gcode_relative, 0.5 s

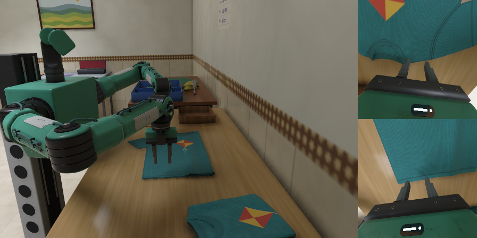R 530 -118 66, 1 0 -100, 97 23 1, 41. L 428 299 65, 0 0 -100, -97 -23 0, 39. Base. Camera 765 -989 497, -18 94 -29, 98 19 -2

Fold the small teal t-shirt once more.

T1 G91 G1 X3.2 Y-1.4 Z-34.8
T2 G91 G1 X2.9 Y-0.3 Z-34.0
